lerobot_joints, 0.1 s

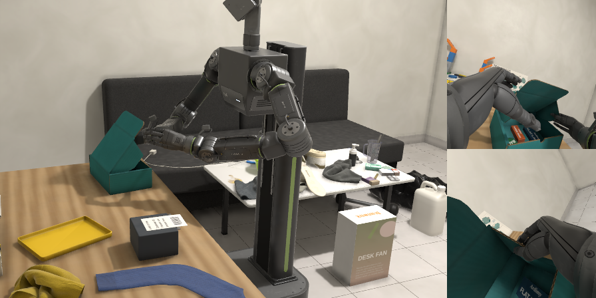R joints 24 29 -58 106 134 70 -8, 568 -110 900, 90 43 -12, 42 -90 -6, 0, tips 13 32 104, 17 43 104, 1 45 107, -10 45 103, -23 48 91. L joints 21 66 -54 121 81 22 31, 468 129 978, 30 -93 -22, -86 -16 -49, 81, tips 13 11 103, 17 -87 105, 3 -90 105, -10 -90 102, -24 -88 86. Torso joints 711. Base. Camera 1012 1789 1499, -41 -86 -31, -91 42 3
{"right_j1.pos": 23.5, "right_j2.pos": 28.6, "right_j3.pos": -57.7, "right_j4.pos": 105.8, "right_j5.pos": 134.4, "right_j6.pos": 70.4, "right_j7.pos": -8.4, "right_grip.pos": 0, "right_thumb_x.pos": 12.8, "right_thumb_y.pos": 31.7, "right_thumb_z.pos": 103.8, "right_index_x.pos": 16.8, "right_index_y.pos": 42.7, "right_index_z.pos": 104.4, "right_middle_x.pos": 1.1, "right_middle_y.pos": 44.8, "right_middle_z.pos": 107.0, "right_ring_x.pos": -10.4, "right_ring_y.pos": 44.5, "right_ring_z.pos": 102.8, "right_little_x.pos": -22.8, "right_little_y.pos": 47.9, "right_little_z.pos": 91.2, "left_j1.pos": 20.9, "left_j2.pos": 65.9, "left_j3.pos": -54.0, "left_j4.pos": 120.7, "left_j5.pos": 81.4, "left_j6.pos": 21.8, "left_j7.pos": 31.4, "left_grip.pos": 100, "left_thumb_x.pos": 12.9, "left_thumb_y.pos": 10.5, "left_thumb_z.pos": 103.2, "left_index_x.pos": 17.3, "left_index_y.pos": -86.8, "left_index_z.pos": 105.0, "left_middle_x.pos": 3.4, "left_middle_y.pos": -89.5, "left_middle_z.pos": 105.3, "left_ring_x.pos": -10.4, "left_ring_y.pos": -89.7, "left_ring_z.pos": 101.9, "left_little_x.pos": -23.7, "left_little_y.pos": -88.2, "left_little_z.pos": 85.5, "t1.pos": 711.5, "forward.pos": 0.0, "left.pos": 0.0, "turn_left.pos": 0.0}

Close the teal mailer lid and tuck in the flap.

{"right_j1.pos": 23.6, "right_j2.pos": 28.7, "right_j3.pos": -57.7, "right_j4.pos": 105.8, "right_j5.pos": 134.8, "right_j6.pos": 70.0, "right_j7.pos": -8.3, "right_grip.pos": 0, "right_thumb_x.pos": 14.9, "right_thumb_y.pos": 50.1, "right_thumb_z.pos": 96.3, "right_index_x.pos": 17.2, "right_index_y.pos": 34.7, "right_index_z.pos": 100.4, "right_middle_x.pos": 4.2, "right_middle_y.pos": 32.4, "right_middle_z.pos": 100.3, "right_ring_x.pos": -10.5, "right_ring_y.pos": 41.6, "right_ring_z.pos": 101.8, "right_little_x.pos": -22.9, "right_little_y.pos": 47.7, "right_little_z.pos": 91.1, "left_j1.pos": 34.6, "left_j2.pos": 71.6, "left_j3.pos": -62.2, "left_j4.pos": 122.8, "left_j5.pos": 60.5, "left_j6.pos": 15.8, "left_j7.pos": 51.1, "left_grip.pos": 100, "left_thumb_x.pos": 12.9, "left_thumb_y.pos": 10.7, "left_thumb_z.pos": 103.6, "left_index_x.pos": 17.3, "left_index_y.pos": -88.9, "left_index_z.pos": 105.0, "left_middle_x.pos": 3.4, "left_middle_y.pos": -89.4, "left_middle_z.pos": 105.3, "left_ring_x.pos": -10.3, "left_ring_y.pos": -90.1, "left_ring_z.pos": 101.8, "left_little_x.pos": -23.8, "left_little_y.pos": -87.7, "left_little_z.pos": 85.6, "t1.pos": 711.4, "forward.pos": 0.0, "left.pos": 0.0, "turn_left.pos": 0.0}
